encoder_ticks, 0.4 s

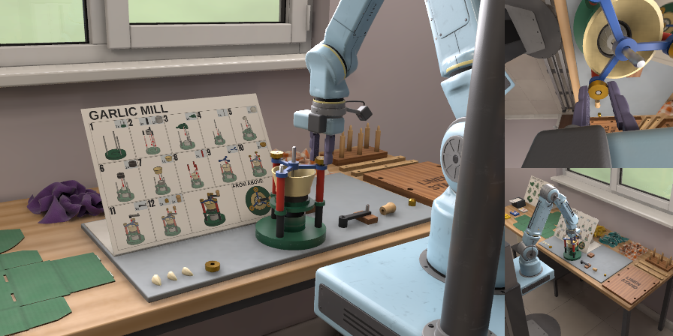R joints 14 23 15 129 -20 34 -100, 440 -10 947, 0 0 -100, 98 18 0, 25. Torso joints 532. Base. Camera -412 693 1252, 81 -50 -29, -52 -85 1
2206,2310,2216,3512,1821,2436,915,25,532,0,0,2048

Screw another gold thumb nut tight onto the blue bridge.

2056,2307,2058,3508,1947,2426,1421,22,532,0,0,2048
